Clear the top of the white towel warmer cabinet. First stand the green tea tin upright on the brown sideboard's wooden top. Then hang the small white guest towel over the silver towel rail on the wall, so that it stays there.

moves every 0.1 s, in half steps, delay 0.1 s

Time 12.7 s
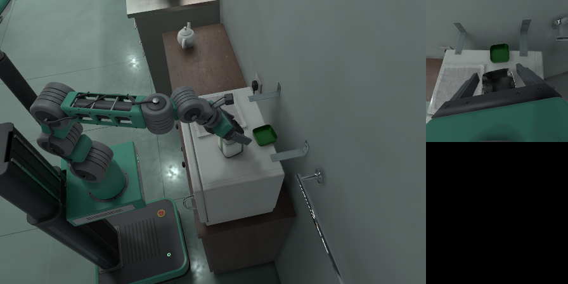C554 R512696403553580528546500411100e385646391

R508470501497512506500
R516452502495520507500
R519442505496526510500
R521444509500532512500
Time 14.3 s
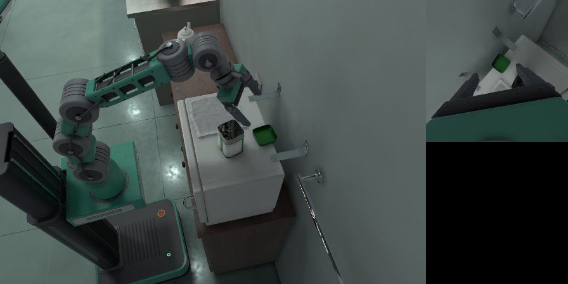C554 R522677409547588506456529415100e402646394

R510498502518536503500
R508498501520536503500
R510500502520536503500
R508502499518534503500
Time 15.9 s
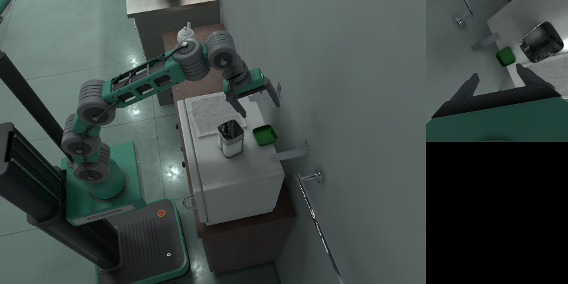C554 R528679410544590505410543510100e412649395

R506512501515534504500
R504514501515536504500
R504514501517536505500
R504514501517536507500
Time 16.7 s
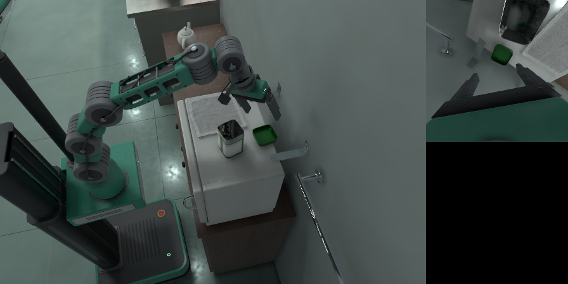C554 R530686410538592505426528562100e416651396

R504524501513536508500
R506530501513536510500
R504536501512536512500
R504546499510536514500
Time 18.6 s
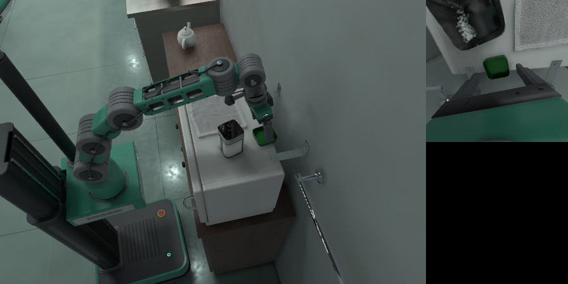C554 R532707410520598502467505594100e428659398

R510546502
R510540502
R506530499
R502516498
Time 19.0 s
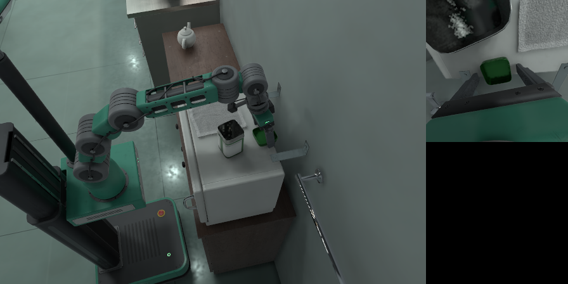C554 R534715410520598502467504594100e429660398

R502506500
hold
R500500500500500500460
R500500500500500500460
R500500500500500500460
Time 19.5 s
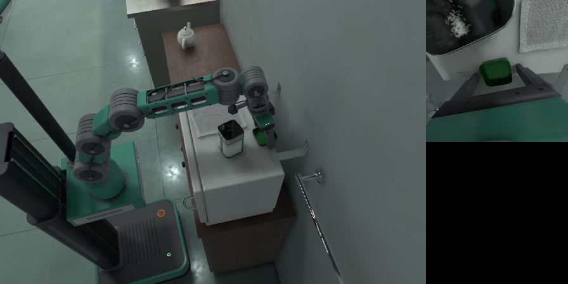C554 R534715410520598502467504594100e429660397

R500500500
R500498500500500500460
R500498500500500500460
R500500500500500500460
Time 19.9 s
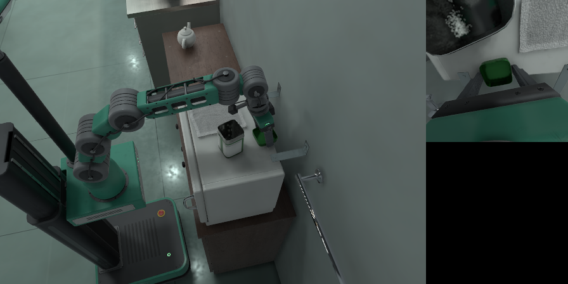C554 R534715410520598502467504594078e429660398

R500502500500500500490
R500500500500500500490
R500500500500500500490
hold
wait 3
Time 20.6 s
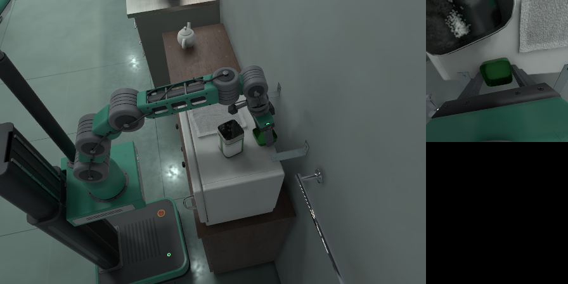C554 R534715410520598502467505594077e429660398

hold
R498484500
R498464500500500498500
R496438499501500496500
R492422499501500496500
R486404498501500496500
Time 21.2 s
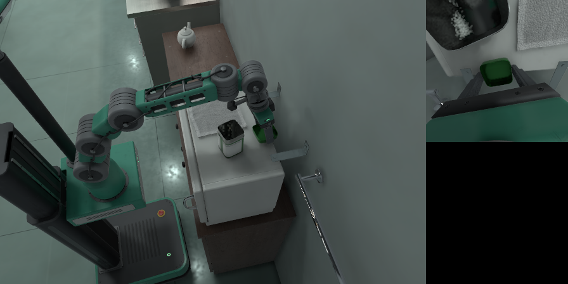C554 R534707410522597503467505594077e428659397

R478398497501498496500
R459402493498492498500
R437416488496486497500
R417444475496486501500
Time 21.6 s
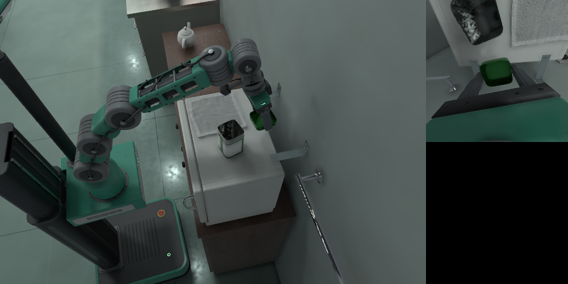C554 R528687410525597503464506593077e423654397

R406474465495488503500
R413500462495490507500
R425510464495492507500
R446512473
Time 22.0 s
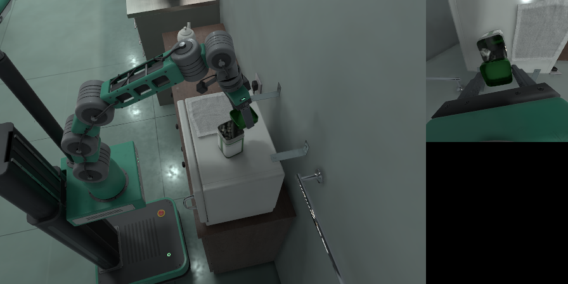C554 R510682403523597502456509590077e406647394

R464508482499498504500
R481504491
hold
hold
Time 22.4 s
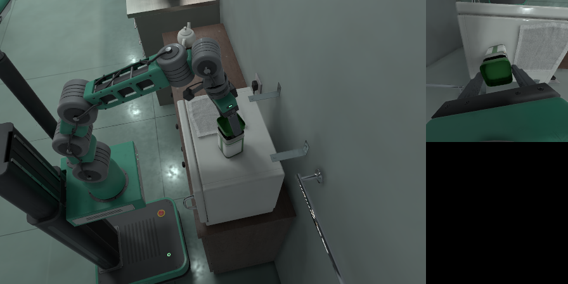C554 R504684400521598502455508589077e401646393

hold
R500500500500500500500
hold
R500508500
R502514500
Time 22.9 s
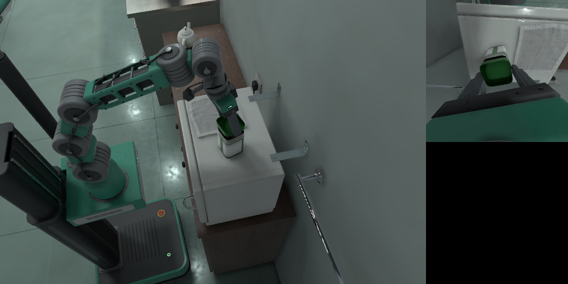C554 R504684399521598501455508589077e401646393

R500518500
R500516500
R500512500
R500506500500500500533
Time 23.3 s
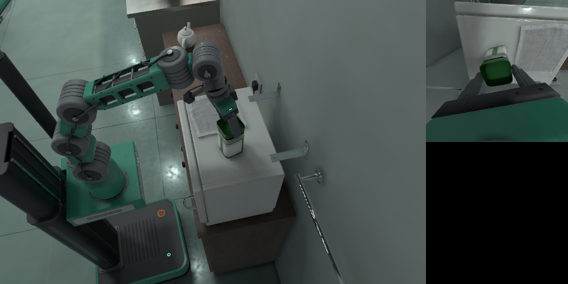C554 R504687399521598501455508589077e400646393

R500502500
hold
hold
hold
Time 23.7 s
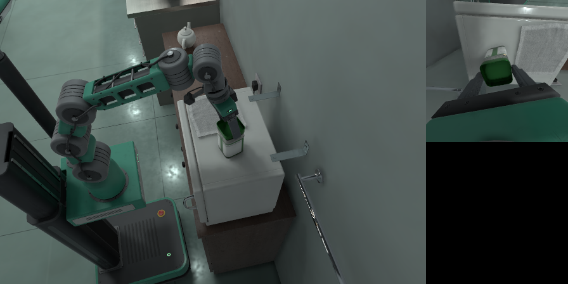C554 R504688399521598501455508589079e400646393

hold
hold
hold
hold
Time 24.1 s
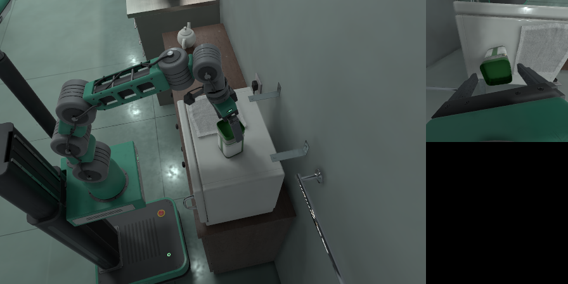C554 R504688399521598501455508589110e400646393

R502500498501500494500
R504502499502500488500
R506502501503500480500
R508502501504500474500
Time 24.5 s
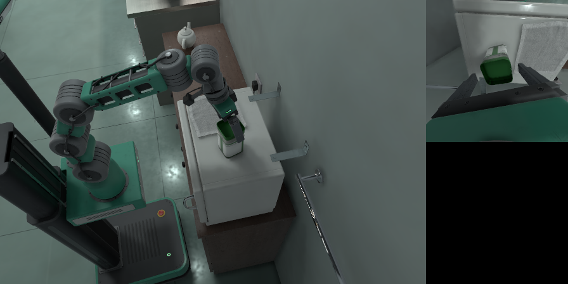C554 R505688399528596502456511589110e395645392

R508502501507498469500
R508502501512496465500
R510502504516494464500
R509502507517490466500
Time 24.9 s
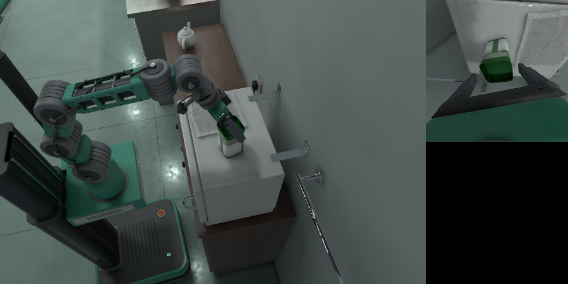C554 R506689400546588508457515589110e382645392

R507502507519488469500
R505500507521486469500
R505500505523486471500
R505500507523488471500
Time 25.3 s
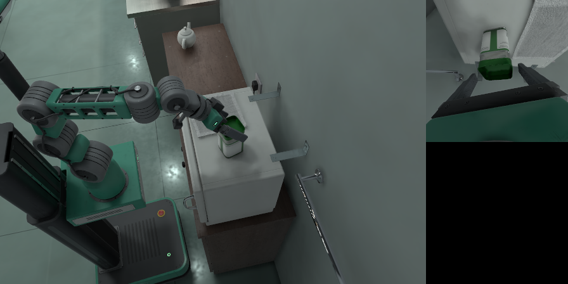C554 R508689401563574524453513587110e374646394

R507498505525492472500
R505498505527496472500
R506496503527500470500
R506498503527502470500
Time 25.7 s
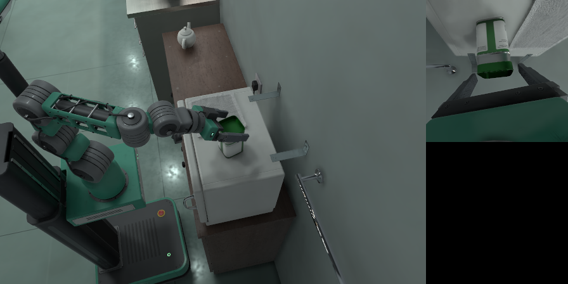C554 R509688402575554538451507587110e371647396

R506498503525502470500
R506498501525502470500
R504498501523502467500
R504498501521502467500
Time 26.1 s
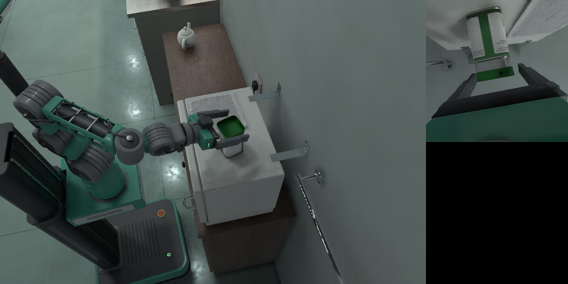C554 R510688403585527545453502588110e371649397

R504498501519500467500
R504496501519500467500
R502496498517500470500
R500498500514500474500
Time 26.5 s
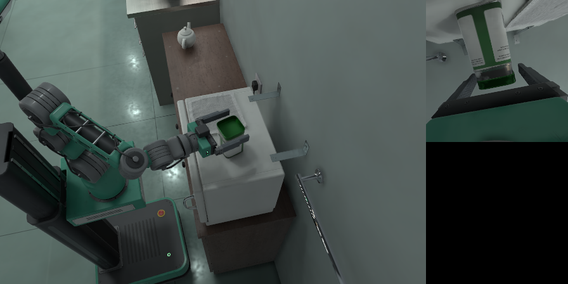C554 R510687403589501546454500589110e377650394

R500500500511500481500
R500500498508500487500
R500498500503498492500
Re491528507
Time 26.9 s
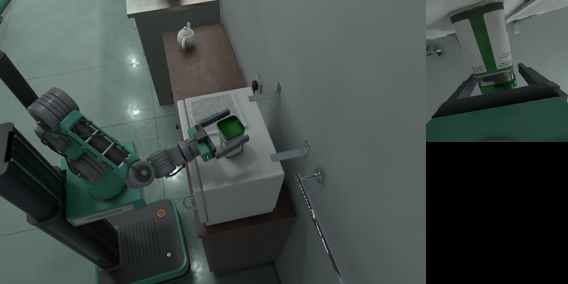C554 R510687403588490546454500589110e382652391

Re484526510
Re482524511
Re484520510
Re484520510
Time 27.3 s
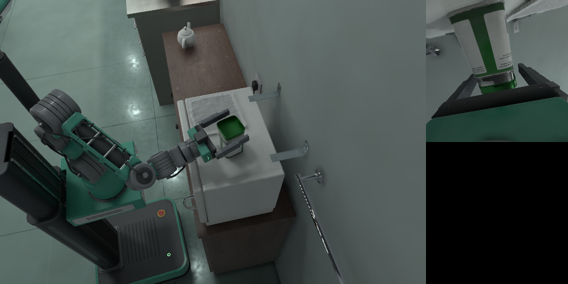C554 R510687403588490547453500588110e382653391

Re484520510
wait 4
Re523462485
Re525460486
Re525460486
Re525460486
Re525460486
Re525460486
Re525460486
Re525460486
Re525460486
hold
hold
R500500500500500500460
R500500500500500500460
R500500500500500500460
hold
hold
R500500500500500500460
R500500500500500500460
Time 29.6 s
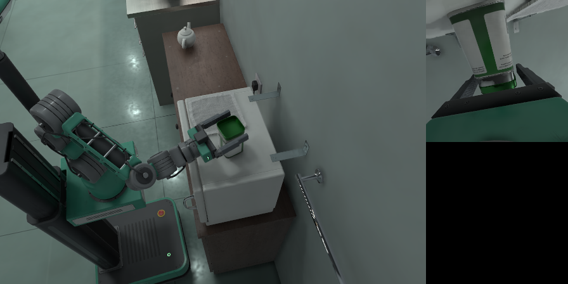C554 R510687403588490547453500588091e382653392

R500500500500500500460
R500500500500500500460
R500500500500500500490
R500492500500500500490
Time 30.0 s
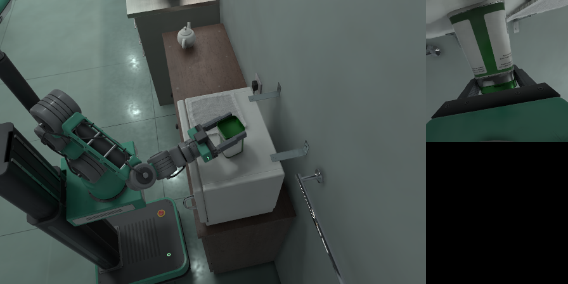C554 R510687403588490547453500588077e382653392

R500480500500500500490
R500460500
R500440500
R500430500
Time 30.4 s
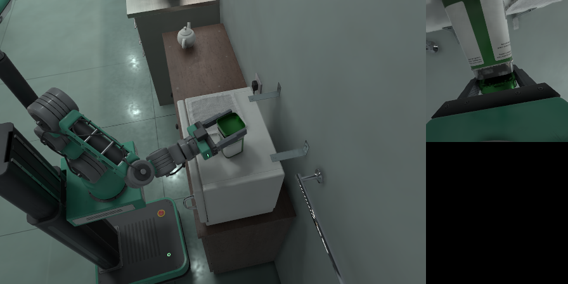C554 R510678403588490547453500588077e379651393

R500432500
R500446500
R500464500
R500480500
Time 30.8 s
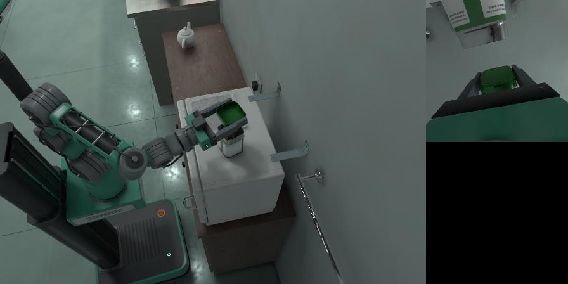C554 R510669403588490547453500588077e374650396

hold
hold
hold
R504500503492502497500
R509500507483502491500
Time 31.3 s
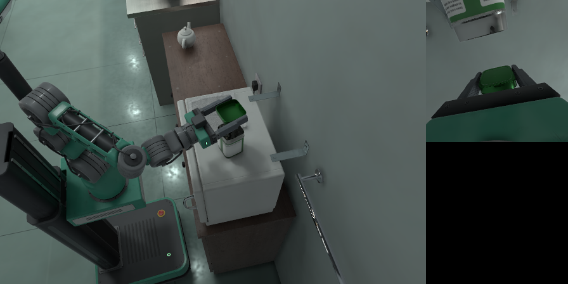C554 R510668403588490546453500588077e374650396

R521496520474506488500
R534496530470510485500
R544494539468514487500
R550494542468518487500
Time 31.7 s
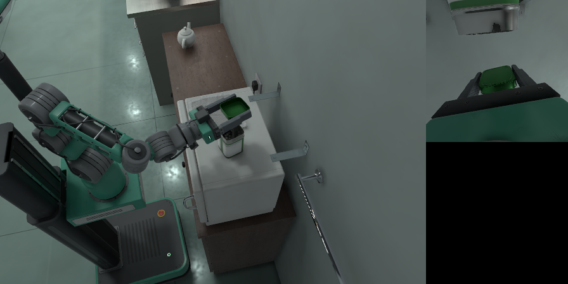C554 R517667408590490543460524588077e374650395

R552492543467520489500
R550490540467522491500
R547492538469522493500
R543492533469524493500
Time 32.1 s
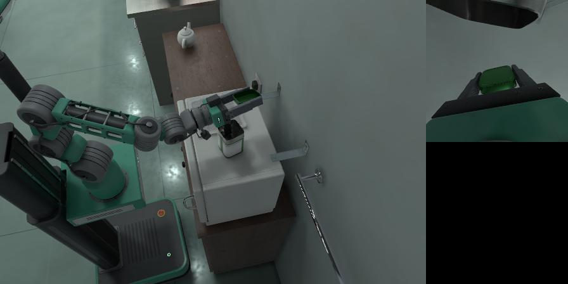C554 R526666416594492534473544586077e374649392

R533494523466524495500
R522494516466524497500
R510496504466522497500
R504498499466520499500
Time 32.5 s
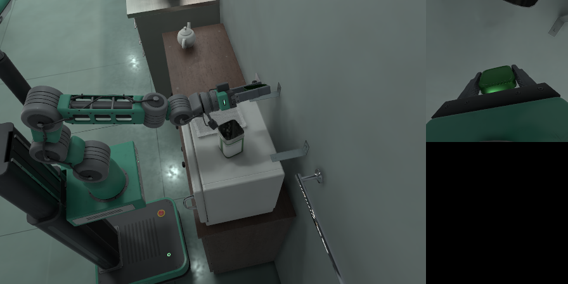C554 R532664420598495521487563576077e376648391

R501500496464516500500
R500500498464514500500
R500502498462508500500
R502502500461504502500
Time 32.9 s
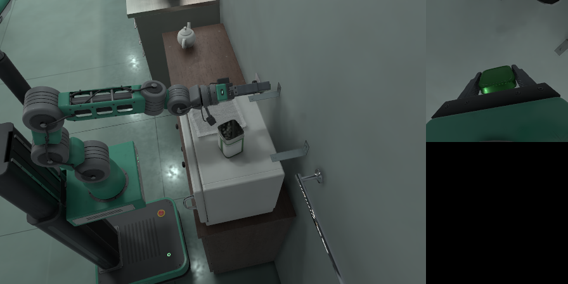C554 R532664420599498511495581558077e376648390

R502502498461502504500
R500502500461500504500
R500502500461498504500
R500502500461498504500
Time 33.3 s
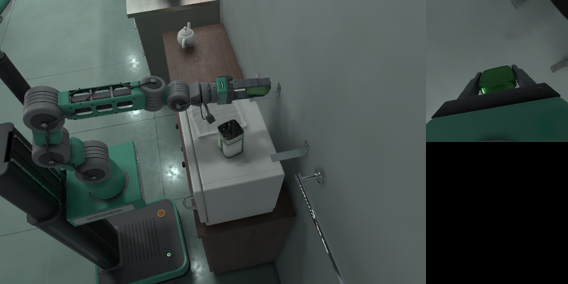C554 R532665420599503510494594534077e376648390

R500502500461498504500
R500502500461498502500
R500500500461496502500
R500500500461496502500
